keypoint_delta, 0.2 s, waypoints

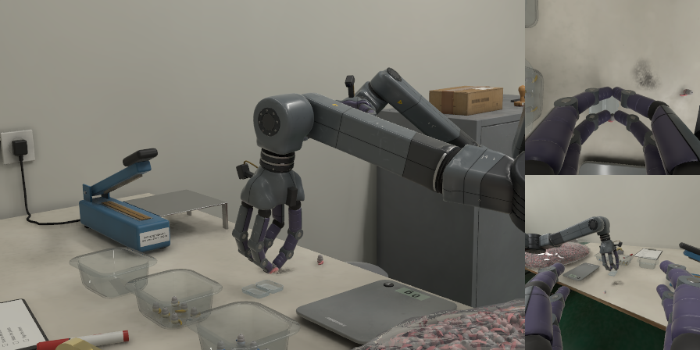R 153 232 1586, -42 13 -90, -90 2 43, 151, tips 22 -87 176, 22 87 176, -22 87 176, -22 -87 176. L -9 411 1236, -14 98 17, 75 0 67, 0, tips 22 7 176, 22 -9 176, -22 -11 176, -22 12 176. Camera 469, -1 20 98, 100 3 0

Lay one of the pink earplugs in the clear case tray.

R500500500 L476518532525506470525506470t500497499i500503499m500506498r500494498
